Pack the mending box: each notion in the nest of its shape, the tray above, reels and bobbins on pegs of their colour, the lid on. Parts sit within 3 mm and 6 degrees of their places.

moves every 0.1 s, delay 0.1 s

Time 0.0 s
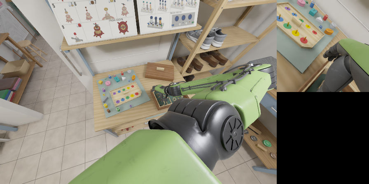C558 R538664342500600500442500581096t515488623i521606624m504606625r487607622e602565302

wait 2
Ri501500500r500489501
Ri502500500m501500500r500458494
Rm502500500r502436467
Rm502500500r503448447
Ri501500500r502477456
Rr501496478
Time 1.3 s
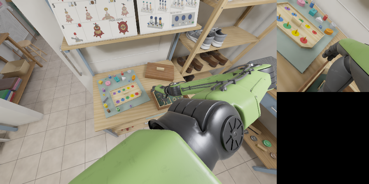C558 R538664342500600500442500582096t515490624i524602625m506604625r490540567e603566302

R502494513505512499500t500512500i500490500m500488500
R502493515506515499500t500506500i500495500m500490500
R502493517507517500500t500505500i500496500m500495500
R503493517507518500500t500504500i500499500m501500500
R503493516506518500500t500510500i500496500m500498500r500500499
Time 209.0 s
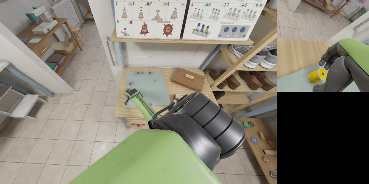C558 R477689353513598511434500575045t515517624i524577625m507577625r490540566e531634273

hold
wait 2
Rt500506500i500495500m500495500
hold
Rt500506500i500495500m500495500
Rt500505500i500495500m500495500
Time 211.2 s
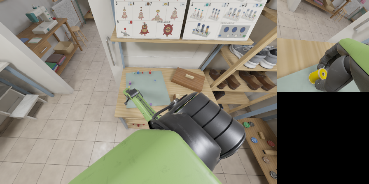C558 R477689353513598511434500575020t515528624i524564625m507563625r490541560e531634272

R503480502500503501500
R508474504499506501500
R519473508499509501500
R531476513499513500500
R540481517500515500500
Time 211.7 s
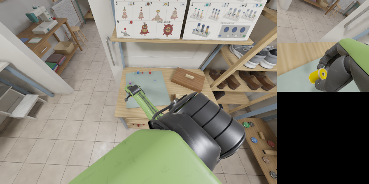C558 R483677355513599509442500581020t515528624i524564625m507563625r490541560e535634274

R545484519500517499500
R546487520501517499500
R545488520501518499500
R544491519500518499500
R543492518500518498500
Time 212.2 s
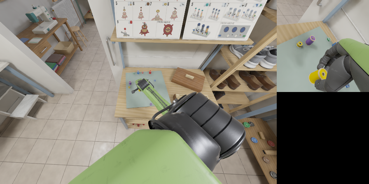C558 R505670365516599505470500595020t515528624i524564625m507563625r490541560e552629282

R541492517500518498500
R538492517501518499500
R536492516501518499500
R535492515501518498500
R533492514501517498500
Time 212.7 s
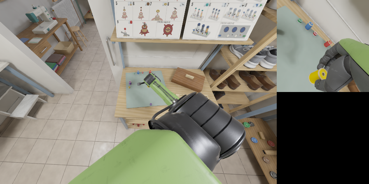C558 R525667373519598500502499600020t515528624i524564625m507563625r490541560e563622290

R529492513501516498500
R526492511501514498500
R523492509501512499500
R517495506501509499500
R509497503
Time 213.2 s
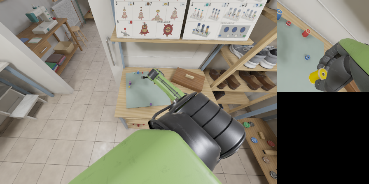C558 R539663379520598497528497596020t515528624i524564625m507563625r490541560e567617296

hold
hold
hold
B500500497
B500500486
B500500471
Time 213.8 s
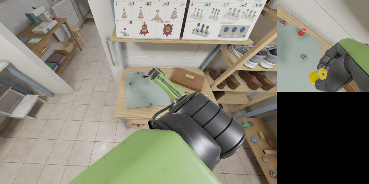C558 R540663379521598497530497595020t515528624i524564625m507563625r490541560e568616297

R501500499 B500500455
R502500499 B500500443
B500500433
B500500427
R500500499500500500500 B500500425
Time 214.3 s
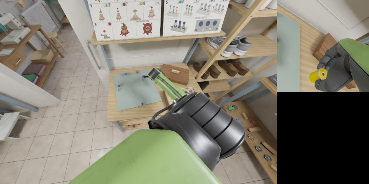C558 R541663379521598497530497595020t515528624i524564625m507563625r490541560e566616299

B500500427
B500500432
R500499500 B500500439
B500500451
B500500466
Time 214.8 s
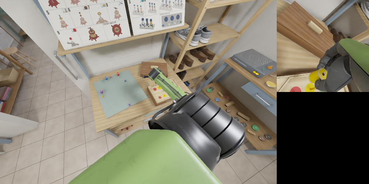C558 R541663379521598497530497595020t515528624i524564625m507563625r490541560e567616298

R498499500 B500500482
hold
R498499501
hold
R500500500
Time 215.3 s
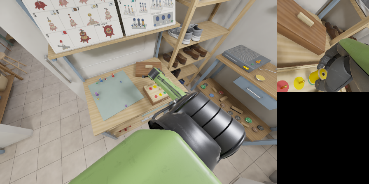C558 R540662379521598497530497595020t515528624i524564625m507563625r490541560e568616297

hold
hold
R499504499500503502500
R499510499500505503500
R499517499499504503500
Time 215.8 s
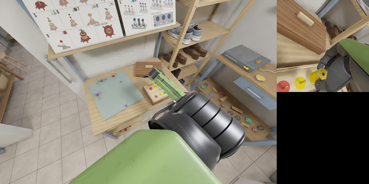C558 R540664379519598496532497595020t515528624i524564625m507563625r490541560e568617297

R500520499499501503500t502506499m499498500
R501518499500498502500
R501513500500497501500
R500509500500497500500
R499507500500497500500
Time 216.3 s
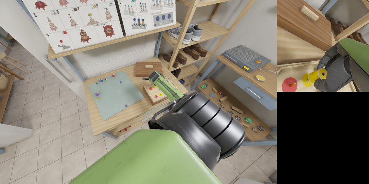C558 R540672379516599495532499595020t516528624i524564625m506563625r490541560e566618295

R499506499500497500500
R500506499500497500500t500506499
R500506500500497500500
R500506500500497500500t499506499i499496499
R499506500500497500500r500501499
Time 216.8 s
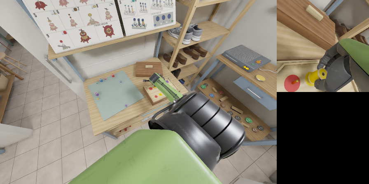C558 R540676379516599496527500596020t516528624i524564625m506563626r490541560e566619294

R499505500t500507498m500497499
R500503500500499500500
hold
hold
hold
